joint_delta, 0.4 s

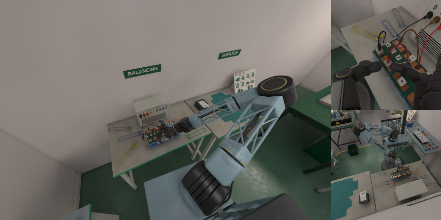R joints 72 61 60 146 23 -8 -23, 503 68 173, 37 62 -69, 86 -51 1, 19, tips 0 -22 158, 30 125 157, 0 20 160, -30 122 159. Torso joints 600. Camera 17 176 954, 67 -23 -71, -33 -94 0

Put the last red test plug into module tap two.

R481489477485535530531499t500500500i500500500m500499499r500503498
